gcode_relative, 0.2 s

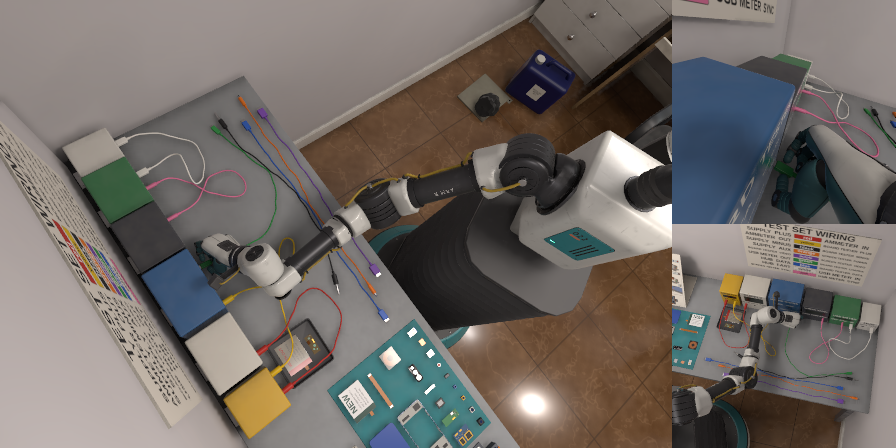R 472 -658 32, 39 -16 -91, -38 -93 0, 8, tips 16 30 106, 18 62 108, 6 45 63, -10 43 56, -22 42 51. Base. Camera 591 -435 1118, -35 0 -94, -51 84 18

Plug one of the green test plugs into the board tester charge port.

G91 G1 X-3.7 Y0.2 Z-3.2 A0.0 B0.0 C0.0 S8.7
M100 (middle) 0.0 0.0 2.0
M100 (ring) 0.1 -0.6 3.8
M100 (little) 0.9 -1.3 3.7
